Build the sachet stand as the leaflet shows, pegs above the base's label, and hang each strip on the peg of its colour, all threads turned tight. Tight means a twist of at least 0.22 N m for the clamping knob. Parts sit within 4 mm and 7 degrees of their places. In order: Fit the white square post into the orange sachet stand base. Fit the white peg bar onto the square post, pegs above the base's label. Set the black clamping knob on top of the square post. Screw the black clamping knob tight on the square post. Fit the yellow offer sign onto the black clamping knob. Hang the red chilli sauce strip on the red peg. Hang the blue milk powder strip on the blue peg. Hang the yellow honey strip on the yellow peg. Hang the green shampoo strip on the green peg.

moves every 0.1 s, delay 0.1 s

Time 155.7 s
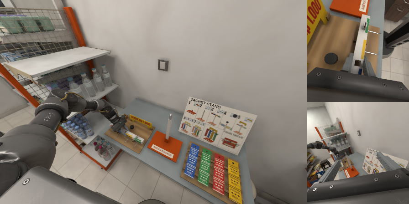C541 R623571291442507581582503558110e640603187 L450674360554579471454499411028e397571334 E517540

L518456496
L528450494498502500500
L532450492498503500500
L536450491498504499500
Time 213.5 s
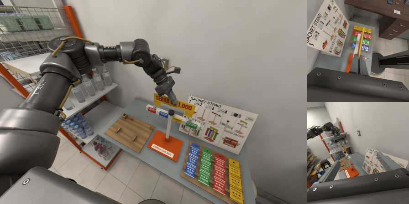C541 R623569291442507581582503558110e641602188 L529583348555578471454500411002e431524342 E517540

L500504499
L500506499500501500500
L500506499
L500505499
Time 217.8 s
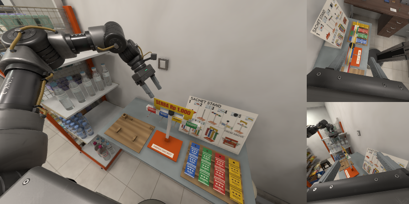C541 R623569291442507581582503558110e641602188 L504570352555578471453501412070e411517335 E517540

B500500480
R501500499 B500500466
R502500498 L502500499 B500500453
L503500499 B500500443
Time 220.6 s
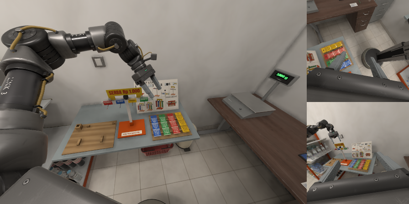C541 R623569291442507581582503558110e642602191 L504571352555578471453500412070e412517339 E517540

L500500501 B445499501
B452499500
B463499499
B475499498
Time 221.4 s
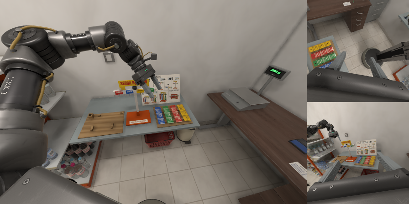C541 R623569291442507581582503558110e641602188 L504570352555579471453500412070e411517335 E517540

B500499531
R497498499 L497499498 B500499541
B500499550
B500499558
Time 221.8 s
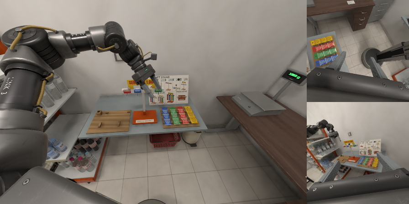C541 R623569291442507581582503558110e641602186 L504570352555579471453500412070e413517337 E517540

L499501501 B500499565
R500500501 L499500500 B501499572
B500499577
B500499581
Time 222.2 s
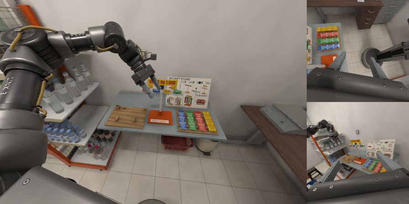C541 R623569291442507581582503558110e640601184 L503571352555579471453500412070e414517337 E517540

B500499584
R499500500 L499500500 B501499584
B500499585
B500499583
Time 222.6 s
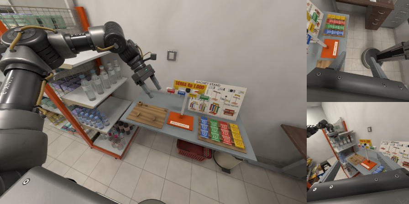C541 R623569291442507581582503558110e641601184 L503571352555578471453500412070e414517337 E517540

B500499581
B501499576
B501499571
B501499566
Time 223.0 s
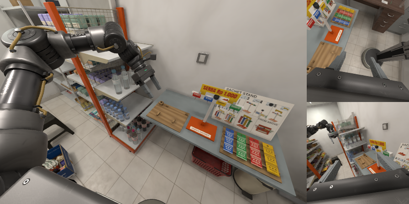C541 R623569291442507581582503558110e641602184 L503571352555578471453500412070e414517337 E517540

R501500499 B501499559
B501499549
L501499499 B500499540
B500499532
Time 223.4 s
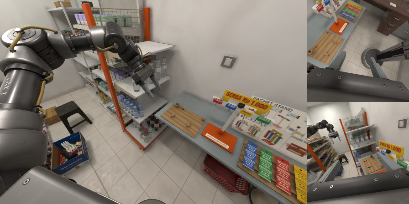C541 R623569291442507581582503558110e641601186 L503571352555578471453500412070e413517336 E517540

R501500498 B501499520
B501499510
L502500500
hold
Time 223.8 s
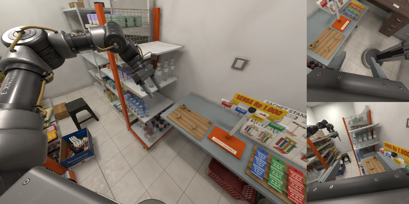C541 R623569291442507581582503558110e641602187 L504571352555578471453500412070e411517335 E517540

hold
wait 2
R500500500
hold
hold
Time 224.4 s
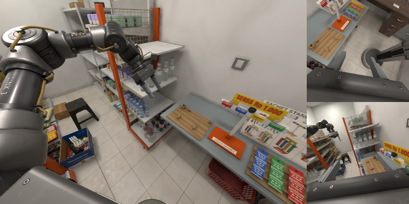C541 R623569291442507581582503558110e641602188 L504571352555578471453500412070e411517335 E517540

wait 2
B500500500 E497500
E480499
E451498
E417497
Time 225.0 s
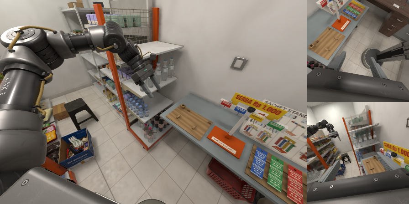C541 R622569293441507580581503559110e642602190 L502570352555578472454500411070e409517333 E516540

E385496
E362495
E351495
E352495
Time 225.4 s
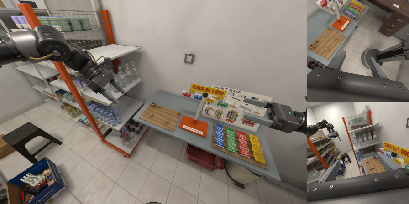C540 R586569336414507550550503586110e645602249 L452571342562578496493500400070e375518288 E493539

E366496
E391496
E425497
hold
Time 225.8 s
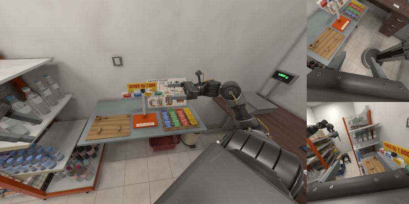C539 R513570365400507495495503600110e609602325 L397571297554578531549500413070e362518209 E460538

hold
hold
hold
hold
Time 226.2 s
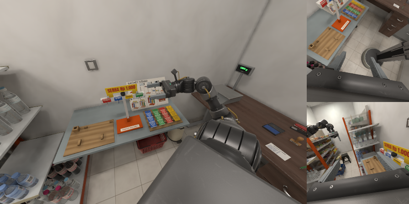C538 R493570365402507481481503598110e595602339 L388571281549578538561500421070e366518190 E452538

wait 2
R501503503499502498500
R503507507498505496500
R506516514496509493500
R509524521494512491500
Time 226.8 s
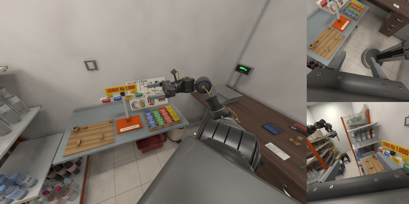C538 R493571366402509483484504599110e595602339 L388571281549578538561500421070e366518189 E451538

R512532529493514489500
R514537533493514488460
R515540536493515487460
R515541535493515487460
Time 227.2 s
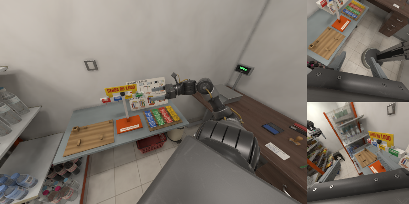C538 R498583377403522499503514599110e598601337 L388571281549578538561500421070e366518189 E451538

R516542535493515487500
R517542535493515487472
R518541534493515486500
R517541533493515486500
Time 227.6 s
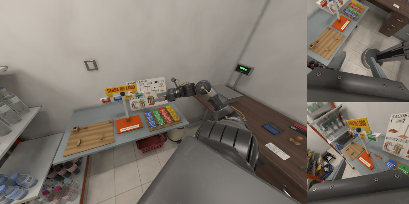C538 R504600391410540515525522594068e601598337 L388571281549578538561500421070e366518189 E451538

R517540532493515487500
R517540530493515487500
R518538529493515486500
R518538527493515486500
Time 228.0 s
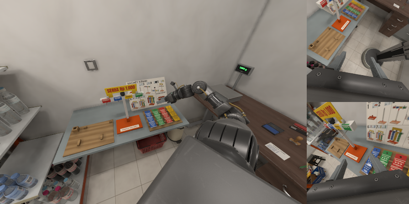C538 R511616404423557527548524584068e601594339 L388571281549578538561500421070e366518189 E451538

R517536525494515487500
R516535523494515487500
R515534521493515487500e487490517
R515533519493515487500e484492518
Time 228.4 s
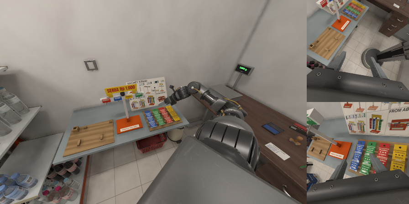C538 R518632415442573535568521570068e598589345 L388571281549579538561500421070e366518189 E451538

R516533517493515486500e480496518
R516532516493514486500
R514532515493514487500
R513532513493514488500
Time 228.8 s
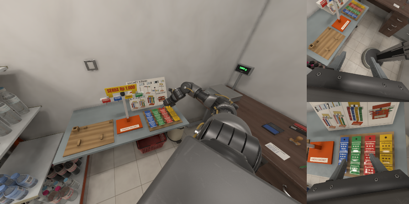C538 R524645422464586537584512553068e591587352 L388571281549579538561500421070e366518189 E451538

R510529511494512489500
R507526509495510491500
R503521507497507493500
R501516505498505496500
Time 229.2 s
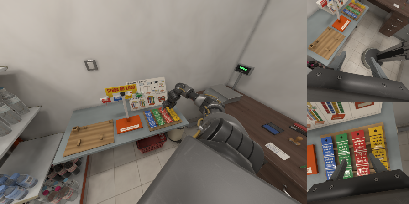C538 R529657427483593533593503537068e579591357 L388571281549579538561500421070e366518189 E451538

R500508503499502498500
hold
hold
hold
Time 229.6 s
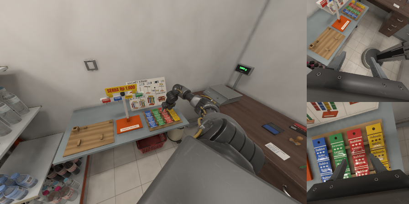C538 R529661428488594532594500534068e574593358 L388571281549578538561500421070e366518189 E451538

R500508502
R500517505
R498526508
R497528510
R496525509
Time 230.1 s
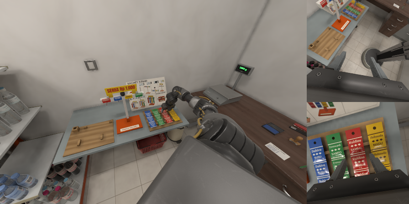C538 R529667430488594532594500533068e572595358 L388571281549578538561500421070e366518189 E451538

R498520507501500499496
R498514505
R499512503
R499506502
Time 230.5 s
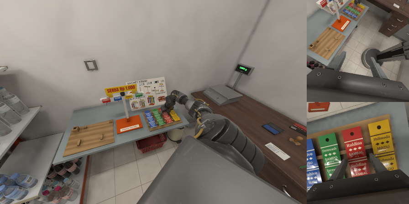C538 R528676433489594532594500534068e566599359 L388571281549578538561500421070e366518189 E451538

R500503501500500500496
hold
R500500500500501500496
hold
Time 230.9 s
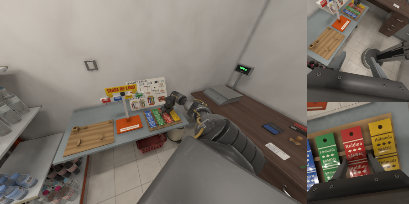C538 R527678434489594532594499533060e565599359 L388571281549578538561500421070e366518189 E451538

R500499500500500500496
R500499500
hold
hold
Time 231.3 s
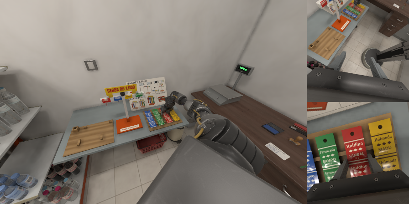C538 R527678434489594532594499533055e565599359 L388571281549578538561500421070e366518189 E451538

R500491499501500500500
R499481500502500501500
R492470501507500502500e518497495
R482464502512499504500e521500492
R471463500516498507500
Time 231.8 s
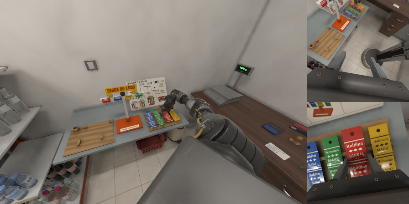C538 R526671434488592536594499533055e569598358 L388571281549578538561500421070e366518189 E451538

R464464498518498509500
R460468493518498510500
R458471489518497510500
R456475484518496511500
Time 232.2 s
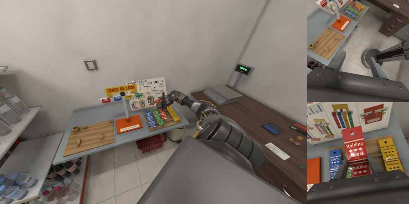C538 R513657433478580556594501535055e577599354 L388571281549578538561500421070e366518189 E451538

R455479479518496511500
R455483471517495512500
R456487465516495513500e502526478
R457491458514495514500e497533474
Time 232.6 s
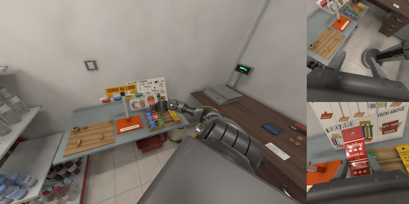C538 R495648425464560571591506541055e581604348 L388571281549578538561500421070e366518189 E451538

R458494455513496514500
R460496454513496513500
R460497454512497512500
R461498454512498511500
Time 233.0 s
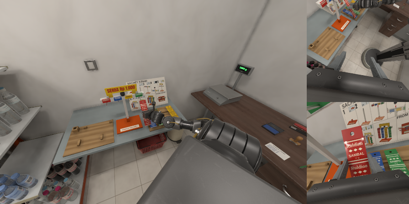C538 R478645408450539577586515549055e578618338 L388571281549578538561500421070e366518189 E451538

R459497455512500510500
R458496457513501509500
R455494459513503508500
R452491465514505506500
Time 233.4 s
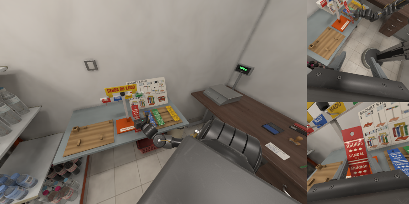C538 R463644390445518581583519552055e564635323 L388571281549579538561500421070e366518189 E451538

R450487472515508504500
R449484479517510502500
R450482486517511500500
R452480494516511499500e426494488
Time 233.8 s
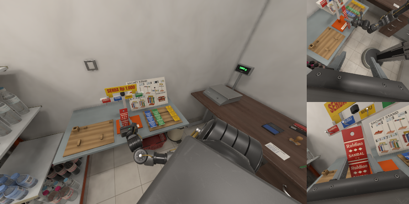C538 R443639378452497588587514548055e537644308 L388571281549579538561500421070e366518189 E451538

R456480500515511498500e430486496
R463482506514509498500e439483500
R471486510512507498500
R481491513508505499500
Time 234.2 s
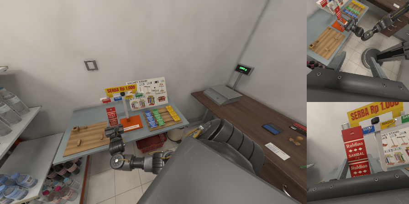C538 R425631377466478591593503536055e509640304 L388572281549579538561500421070e366518189 E451538

R489495512505503500500
R495498508
hold
hold
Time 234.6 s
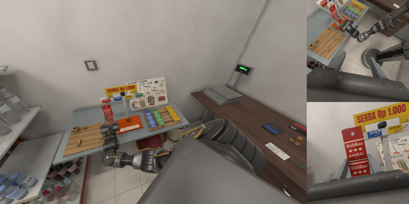C538 R420628381470470591595499531055e498635305 L388571281549578538561500421070e366518189 E451538

hold
hold
R499501504
R498502508500499500500
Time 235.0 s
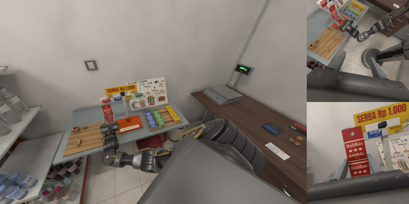C538 R419628381470470591595499531055e498635305 L388571281549578538561500421070e366518189 E451538

R497502510501499500500
R497503511
R496503511501500500500
R496504511501500500500
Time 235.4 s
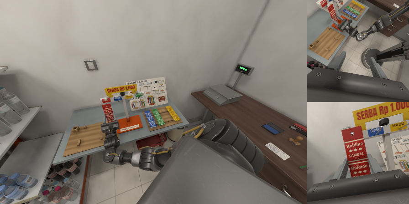C538 R418630386469469590595499532055e496634306 L388571281549578538561500421070e366518189 E451538

R496503512501500500500
R496502513501500501500
R496501513501500501500
R496501511
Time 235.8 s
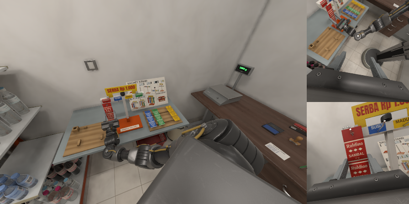C538 R417631391469468590595499532055e492630308 L388571281549578538561500421070e366518189 E451538

hold
hold
R500500500
hold
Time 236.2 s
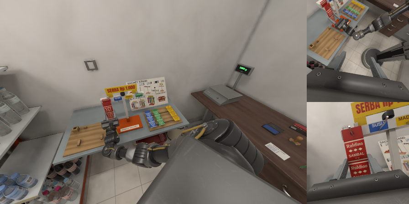C538 R416631393469467589595499532055e489628309 L388571281549578538561500421070e366518189 E451538

hold
R500500500501500500512
hold
hold
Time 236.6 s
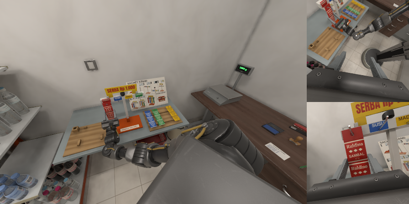C538 R415631393469467589595499532065e488628309 L388571281549578538561500421070e366518189 E451538

hold
R503500495
R505500487
R513502482497499500500
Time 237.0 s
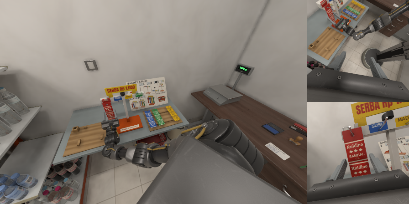C538 R416631392469467589595499532067e488628309 L388571281549578538561500421070e366518189 E451538

R522505482493497499500
R534511490488494499500
R542515504486491499500
R549517516484489498500
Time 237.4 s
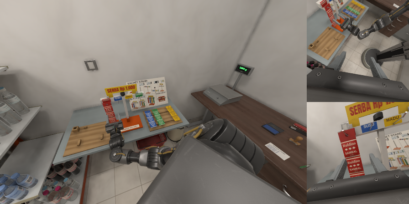C538 R426634386464478591593502537067e506637309 L388571281549578538561500421070e366518190 E451538

R550517522484488498500
R550517525484487497500
R549516525485487497500
R548514524485487496500
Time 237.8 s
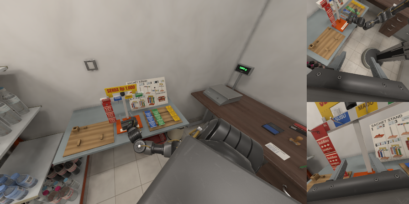C538 R446641395449499586586508551067e538640320 L388571281549578538561500421070e366518189 E451538

R548514524484488495500
R546512523484488493500
R544511522484489492500
R541509519484491491500
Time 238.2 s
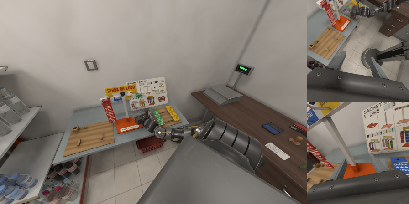C538 R464647404436521574577514562067e567627334 L388571281549578538561500421070e366518189 E451538

R536508515483493490500
R532506513483496488500
R527505511484499487500
R523505508485502486500
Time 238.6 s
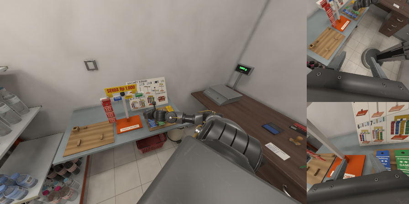C538 R479650410436546561574518564067e582606346 L388571281549578538561500421070e366518189 E451538

R519505506485505485500
R516505505486507485500
R514505504486507485500
R512507502486508486500
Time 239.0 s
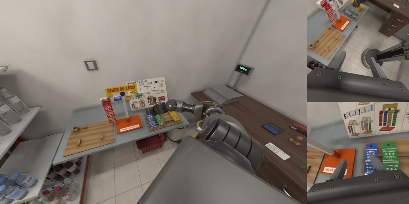C538 R486652413451569554582514556067e581596353 L388571281549579538561500421070e366518189 E451538

R510507502487509486500
R508509501487509486500
R507509502487509487500
R505511502488509488500
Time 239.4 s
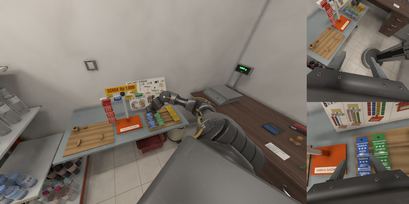C538 R491654414472585545590507543067e570595359 L388571281549579538561500421070e366518189 E451538

R503513502489507490500
R500513501491505492500e471497509
R499513501493503495500e479495507
R499509502496502497500e487496504
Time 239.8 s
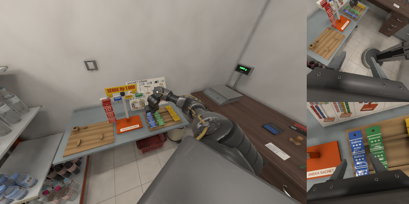C538 R492659415487593535594501534067e557595363 L388571281549579538561500421070e366518189 E451538

R500505501
hold
hold
hold
R499508502
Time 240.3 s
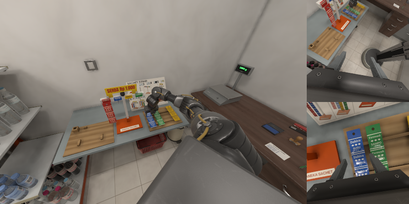C538 R492661416489594533594500533067e553595364 L388572281549578538561500421070e366518189 E451538

R498517505500499500500
R497526507
R496528509
R496526508
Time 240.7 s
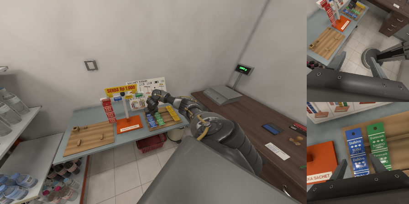C538 R491669418489594532594500534067e552597363 L388572281549578538561500421070e366518189 E451538

R497520507500500500496
R498515505
R499511504500500501496
R499507502
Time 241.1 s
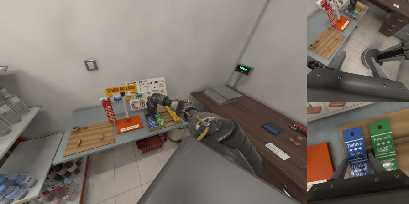C538 R490677421489594532594500534060e548599362 L388572281549578538561500421070e366518189 E451538

R500503501501500500496
hold
R500499500500500500496
hold
